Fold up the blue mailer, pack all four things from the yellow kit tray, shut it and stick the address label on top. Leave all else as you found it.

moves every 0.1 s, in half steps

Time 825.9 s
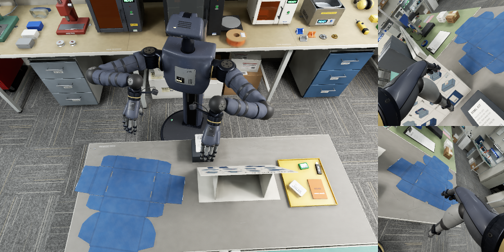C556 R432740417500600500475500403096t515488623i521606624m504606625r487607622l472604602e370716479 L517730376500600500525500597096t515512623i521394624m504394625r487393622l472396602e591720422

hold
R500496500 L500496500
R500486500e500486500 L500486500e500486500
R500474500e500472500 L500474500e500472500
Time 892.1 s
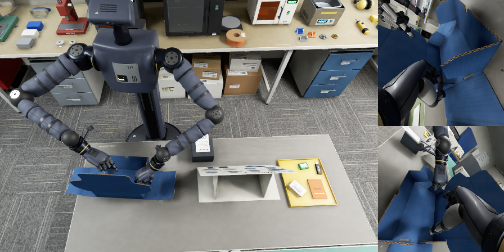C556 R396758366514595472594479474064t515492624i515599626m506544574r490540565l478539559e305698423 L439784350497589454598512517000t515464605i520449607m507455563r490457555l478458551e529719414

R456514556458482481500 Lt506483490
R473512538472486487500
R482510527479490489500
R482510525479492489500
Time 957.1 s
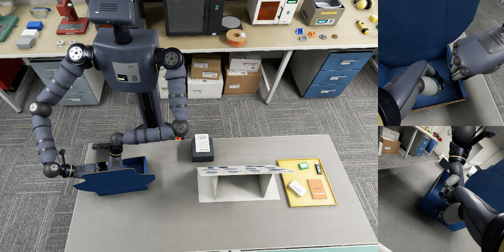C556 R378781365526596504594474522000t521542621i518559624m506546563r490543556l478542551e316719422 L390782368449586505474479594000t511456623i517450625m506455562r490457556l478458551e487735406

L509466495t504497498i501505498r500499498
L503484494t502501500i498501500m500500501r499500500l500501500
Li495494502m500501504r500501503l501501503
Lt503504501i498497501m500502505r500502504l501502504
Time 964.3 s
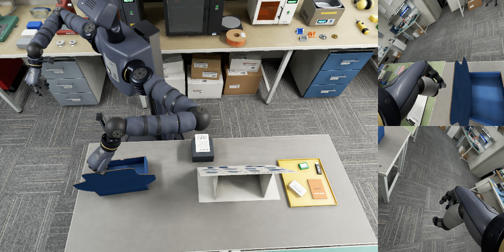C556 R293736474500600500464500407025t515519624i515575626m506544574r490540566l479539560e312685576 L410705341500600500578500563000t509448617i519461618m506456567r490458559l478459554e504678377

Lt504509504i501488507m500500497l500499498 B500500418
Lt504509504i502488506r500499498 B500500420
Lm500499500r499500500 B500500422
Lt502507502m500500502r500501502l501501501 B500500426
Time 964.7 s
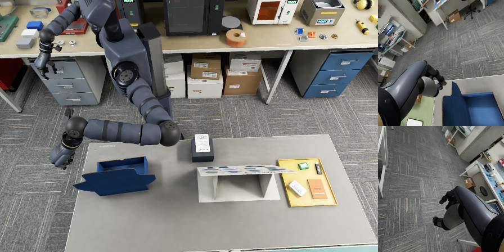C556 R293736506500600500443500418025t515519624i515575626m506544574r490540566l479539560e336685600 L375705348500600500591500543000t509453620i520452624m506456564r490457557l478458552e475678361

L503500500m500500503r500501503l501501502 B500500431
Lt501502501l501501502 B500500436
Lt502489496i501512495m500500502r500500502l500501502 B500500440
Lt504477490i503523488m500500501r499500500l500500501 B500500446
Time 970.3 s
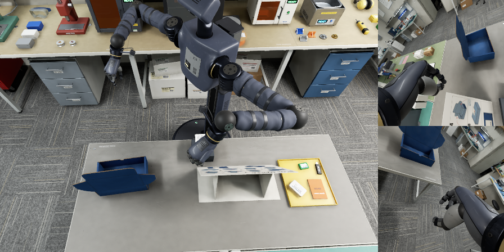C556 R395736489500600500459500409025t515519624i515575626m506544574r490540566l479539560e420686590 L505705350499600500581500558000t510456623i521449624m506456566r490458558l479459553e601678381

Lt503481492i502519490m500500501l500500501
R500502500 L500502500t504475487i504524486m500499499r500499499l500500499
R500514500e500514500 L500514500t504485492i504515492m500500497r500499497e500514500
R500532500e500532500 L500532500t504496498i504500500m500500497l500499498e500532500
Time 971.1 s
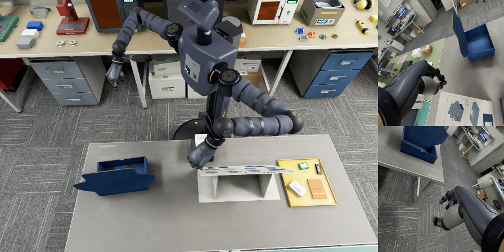C556 R395747489500600500459500409025t515519624i515575626m506544574r490540566l479539560e420696590 L505716350500600500581500558000t509454623i522451623m506455563r490457556l478458551e601688381

R500512500 Lt501503501m500501503r500501503l501501503
Lt502495499i501505498m500500504r500501503l500501503
Lt503483493i501517491m500500502
R501502501 Lt504474487i504524486m500500499r500500499l500500499
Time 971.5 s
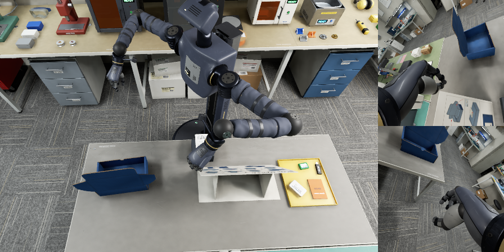C556 R395748489500600500459500409025t515519624i515575626m506544574r490540566l479539560e420698590 L505717350499600500581501558000t509453623i520452622m506456567r490459560l478460554e601690381

Lt504481490i505518490m500500497r500499497
Lt505488494i505510494r500500498
Lt502499500i503491504m500502503r500500499
Lt500521507i502469510m499503522r500501501
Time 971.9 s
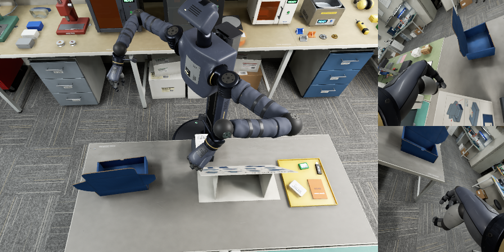C556 R395749489500600500459500409025t515519624i515575626m506544574r490540566l479539560e420698590 L505717350499600500581500558000t508447620i519462617m506455566r490458557l478459552e601690381

Lt497540507i505446510m499480550r500502503l501500502
Lt499553502i509440503m499447555r500501507l500500502
Lt502545497i506460497m501439536l500501505
Lt506530495i502481496m501457511r500500504l500501503
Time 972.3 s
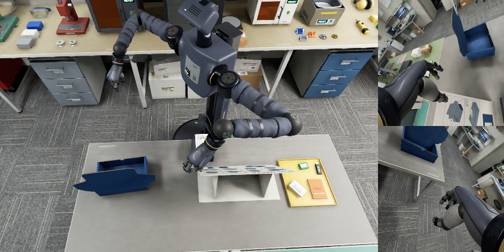C556 R395749489500600500459500409025t515519624i515575626m506544574r490540566l479539560e420698590 L505717350500600500581500558075t507497625i528400625m505413625r490460563l478460555e601690381

Lt504516497i499495499m501481500r500500502
Lt504507499i498499500r500500502l500500502
Li498500500
L511498501t502489502i498509501m500506500l501500502
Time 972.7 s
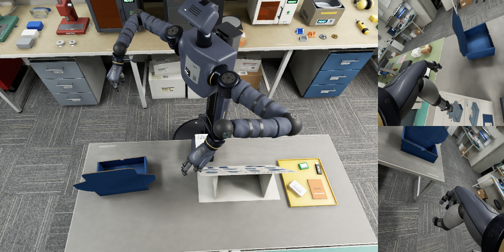C556 R395749489500600500459500409025t515519624i515575626m506544574r490540566l479539560e420698590 L505717350499600500581500558096t512513622i526394624m506395625r490460566l478461558e601690381

L552494501500494500500t501489502i499510501m500513500
L595490501500490500500t501491502i499509501
L615486502500488500500t501495500i500505500m500505500e572494591
L617486502500488500500t501497501i499504501
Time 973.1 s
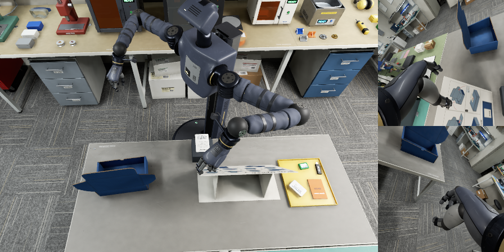C556 R395749489500600500459500409025t515519624i515575626m506544574r490540566l479539560e420698590 L522716350500600500578501563081t514502625i525405625m506407625r490460566l479461559e613688394

L619490500501490499500t501490501i499506501m500503500r500500498l500500499
L622494500501492499500t501500500i499502500m500501500r500500499l500500501
L626496502501494499500t501495500i499503500m500504500r500500499l500500499
L632496502500494500500t500503499i500498500m500499500r500500501l500500501e528526588
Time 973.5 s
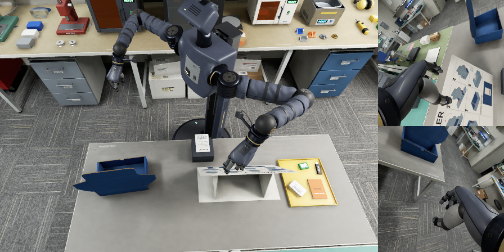C556 R395749489500600500459500409025t515519624i515575626m506544574r490540566l479539560e420698590 L548714350500600500573500568073t515497625i524410625m506408625r490460565l479461559e623689416

L633498504t500502499
L633500504501498499500
L632500502500496497500e508526557
L632498502e501552528
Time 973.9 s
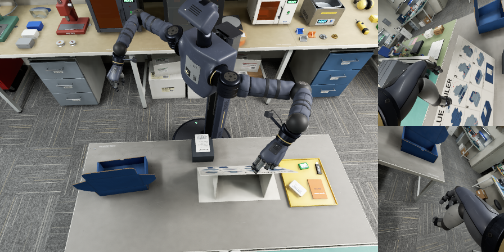C556 R395749489500600500459500409025t515519624i515575626m506544574r490540566l479539560e420698590 L577714350499600500571501570076t515499624i524408626m506407625r490460566l479461560e627696431

L632500502501496499500e497566508
L632502502501496499500e497542506
L632500502
L632500502500498497500
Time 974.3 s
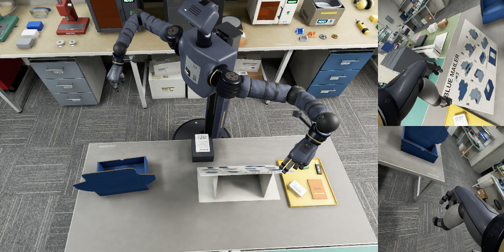C556 R395749489500600500459500409025t515519624i515575626m506544574r490540566l479539560e420698590 L605714351499600500570501572077t515499624i524408626m506407625r490460566l479461560e627705434

L630506504500496497500
L625518501
L606550495500502497500
L581582491501506499500
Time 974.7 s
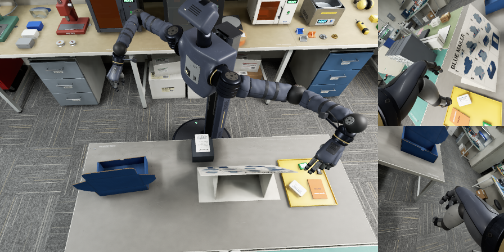C556 R395749489500600500459500409025t515519624i515575626m506544574r490540566l479539560e420698590 L631719351499600500569500572077t515499624i524408626m506407625r490460566l479461560e627704433

L552606488500508497500
L526616487499510499500
L513620488499510499500
L509620489499510499500
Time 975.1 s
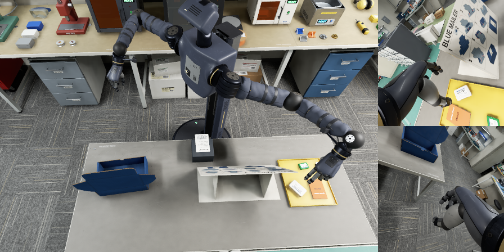C556 R395749489500600500459500409025t515519624i515575626m506544574r490540566l479539560e420698590 L638740349499600500574501568077t515499624i524408626m506407625r490460566l479461560e625714430

L508618490500510497500
L508614490501510499500
L506604495
L503584497
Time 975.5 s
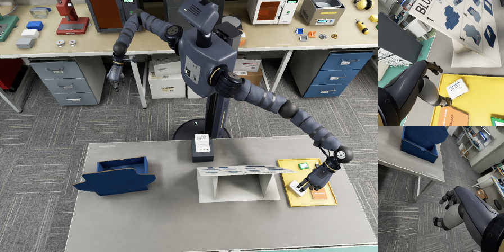C556 R395749489500600500459500409025t515519624i515575626m506544574r490540566l479539560e420698590 L640768347500600501578500562077t515499624i524408626m506407625r490460566l479461560e621723425

L501548501
hold
hold
L500498500
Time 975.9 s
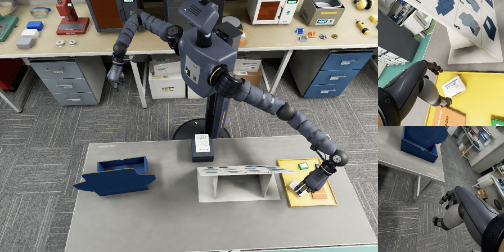C556 R395749489500600500459500409025t515519624i515575626m506544574r490540566l479539560e420698590 L640774347500600500578500562077t515499624i524408626m506407625r490460566l479461560e620725425

hold
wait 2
L499498499
hold
hold
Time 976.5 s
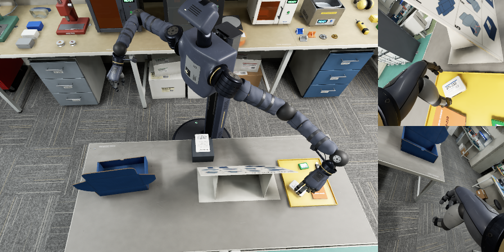C556 R395749489500600500459500409025t515519624i515575626m506544574r490540566l479539560e420698590 L640774347500600500578500562077t515499624i524408626m506407625r490460566l479461560e620725425

L500506500t500498500m500501500
L499534501500498500500t500494500i500503499m500505500
L496562501t500494500
L497562500500498500500t500494500i500504500m500505500
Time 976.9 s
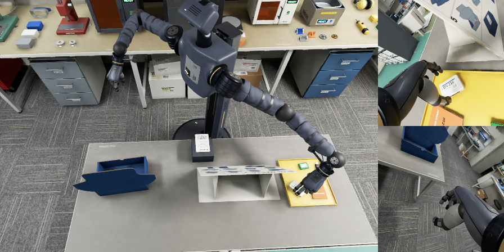C556 R395749489500600500459500409025t515519624i515575626m506544574r490540566l479539560e420698590 L640781347500600501578500563069t515495624i524410625m506411625r490460566l479461560e619728424

L499546499t500495500i500506500m500505500
L500534500t500495500i500506500m500505500
L499526501t500495500i500505500m500505500
L500514500t500495500i500505500m500505500
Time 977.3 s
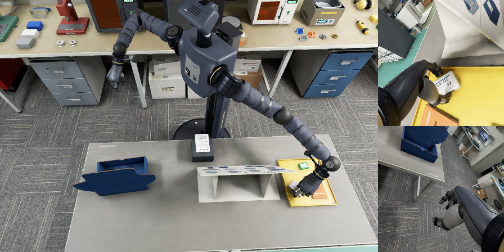C556 R395749489500600500459500409025t515519624i515575626m506544574r490540566l479539560e420698590 L640789347500600500577500563057t515489624i524417625m506417625r490460566l479461560e617731423

L500506500t500496500i500505500m500505500
Lt500496500i500505500m501505500
Lt500496500i500505500m501505500
Lt500501500i500505500m501500500
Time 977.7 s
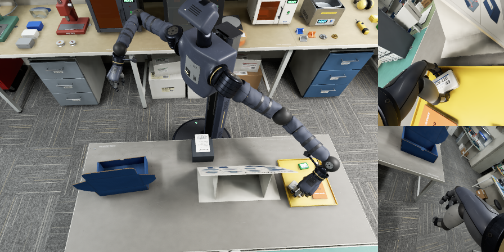C556 R395749489500600500459500409025t515519624i515575626m506544574r490540566l479539560e420698590 L640790347500600500577500563050t515486624i524422625m506421625r490460566l479461560e617732422

Lt500489499m500504499r500500499l500500499
Lt501477496i499509499m499509498r500500497l500500497
L500498500t503466492i499513498m499514496l501500497
L500486500t503469492i498514497m499514496r500500497
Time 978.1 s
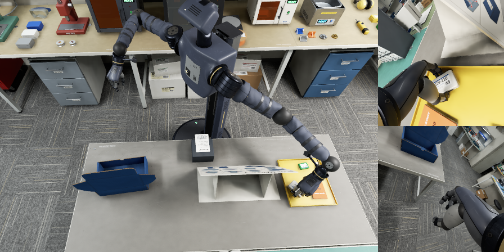C556 R395749489500600500459500409025t515519624i515575626m506544574r490540566l479539560e420698590 L640790347500600500577500563047t515484624i524423625m506422625r490460564l479461557e617732423

L500472500t503468492i498517497m500517496r500500497l501499498
L500456500l500500498
L500442500r500500497l500500498
L500432500r500500497l500500498
